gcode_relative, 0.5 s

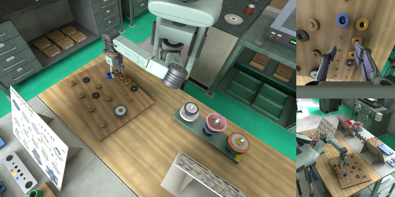R 479 -261 109, 0 1 -100, -95 31 1, 52. Base. Camera 1059 138 835, -54 -17 -82, -37 93 5

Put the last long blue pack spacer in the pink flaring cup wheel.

G91 G1 X-13.5 Y-66.1 Z-16.6
